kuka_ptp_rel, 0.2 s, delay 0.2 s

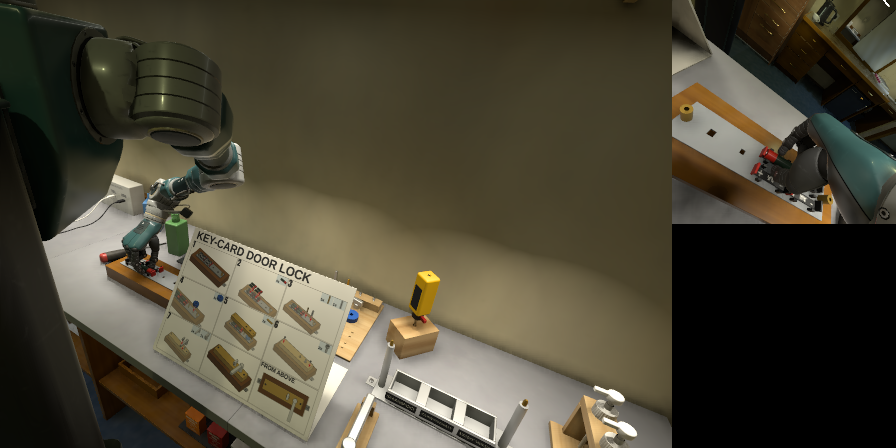R joints 60 5 -98 44 -66 73 67, 476 60 62, -1 -1 -100, -80 60 0, 7, tips 16 32 125, 17 63 125, 7 45 63, -10 43 56, -22 42 51. Torso joints 905. Base. Camera -395 -277 637, 88 -21 -42, -18 -98 11

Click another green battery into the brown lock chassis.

PTP_REL {A1 2.04, A2 2.79, A3 0.02, A4 5.46, A5 -0.01, A6 0.79, A7 2.08}
GRIP(10.5)
SET_thumb({thumb_x -1.1, thumb_y -2.9, thumb_z 0.0})
SET_index({index_x -0.4, index_y 3.1, index_z 0.0})
SET_middle({middle_x -1.0, middle_y 1.0, middle_z 2.4})
SET_ring({ring_x 0.0, ring_y 0.2, ring_z 1.3})
SET_little({little_x 0.2, little_y -0.7, little_z 0.9})
